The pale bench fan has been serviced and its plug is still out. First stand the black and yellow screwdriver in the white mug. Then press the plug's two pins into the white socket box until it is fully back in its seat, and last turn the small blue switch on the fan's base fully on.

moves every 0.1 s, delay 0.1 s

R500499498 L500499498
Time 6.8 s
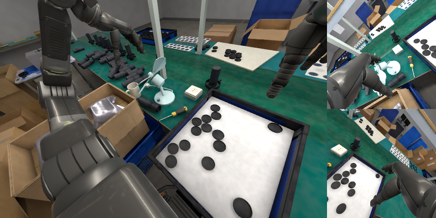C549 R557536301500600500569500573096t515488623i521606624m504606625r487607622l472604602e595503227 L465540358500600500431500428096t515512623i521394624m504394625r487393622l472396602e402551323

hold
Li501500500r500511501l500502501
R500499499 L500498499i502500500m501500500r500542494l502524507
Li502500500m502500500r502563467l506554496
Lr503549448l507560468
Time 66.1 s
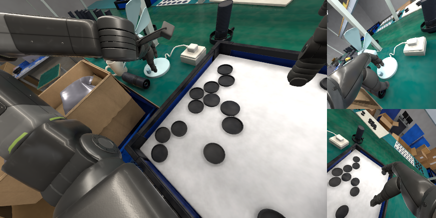C555 R537524283500600500566500575096t515488623i521606624m504606625r487607622l472604602e586499226 L474563348499597524505524403052t515487625i524420625m506420625r490460566l479460559e402495297

hold
hold
hold
hold
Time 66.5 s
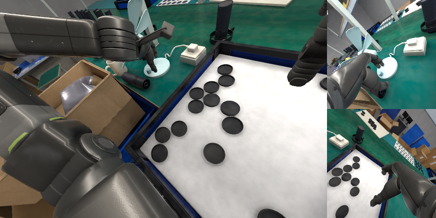C555 R537524283500600500566500575096t515488623i521606624m504606625r487607622l472604602e586499226 L474563348499597524505524403052t515487625i524420625m506420625r490460566l479460559e402495297

hold
hold
hold
hold
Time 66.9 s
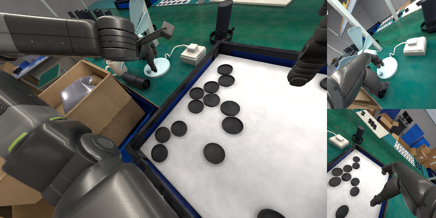C555 R537524283500600500566500575096t515488623i521606624m504606625r487607622l472604602e586499226 L474563348499597524505524403052t515487625i524420625m506420625r490460566l479460559e402495297

hold
hold
hold
hold
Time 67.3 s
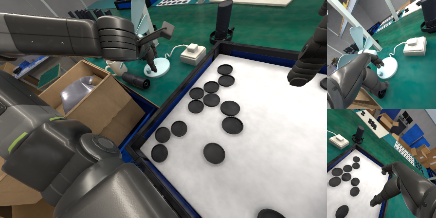C555 R537524283500600500566500575096t515488623i521606624m504606625r487607622l472604602e586499226 L474563348499597524505524403052t515487625i524420625m506420625r490460566l479460559e402495297

hold
hold
hold
hold
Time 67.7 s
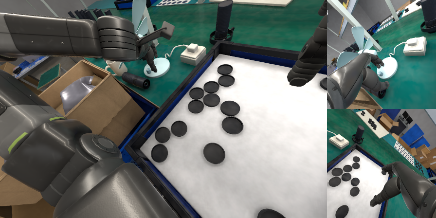C555 R537524283500600500566500575096t515488623i521606624m504606625r487607622l472604602e586499226 L474563348499597524505524403052t515487625i524420625m506420625r490460566l479460559e402495297

hold
hold
hold
hold
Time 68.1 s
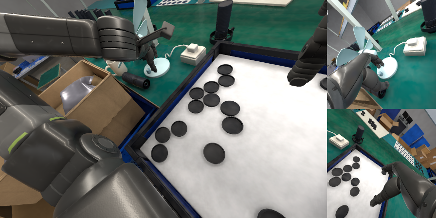C555 R537524283500600500566500575096t515488623i521606624m504606625r487607622l472604602e586499226 L474563348499597524505524403052t515487625i524420625m506420625r490460566l479460559e402495297

hold
hold
hold
hold
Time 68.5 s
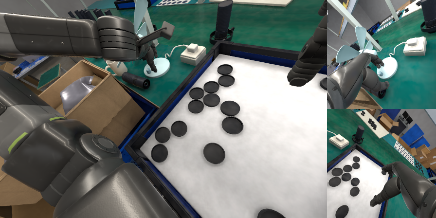C555 R537524283500600500566500575096t515488623i521606624m504606625r487607622l472604602e586499226 L474563348499597524505524403052t515487625i524420625m506420625r490460566l479460559e402495297

hold
hold
hold
hold
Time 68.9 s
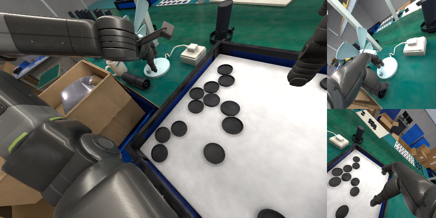C555 R537524283500600500566500575096t515488623i521606624m504606625r487607622l472604602e586499226 L474563348499597524505524403052t515487625i524420625m506420625r490460566l479460559e402495297

hold
hold
hold
hold
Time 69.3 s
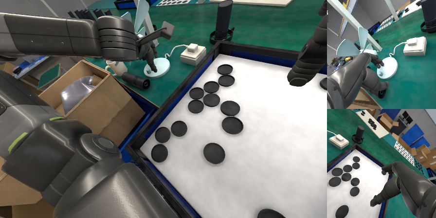C555 R537524283500600500566500575096t515488623i521606624m504606625r487607622l472604602e586499226 L474563348499597524505524403052t515487625i524420625m506420625r490460566l479460559e402495297

hold
hold
hold
hold
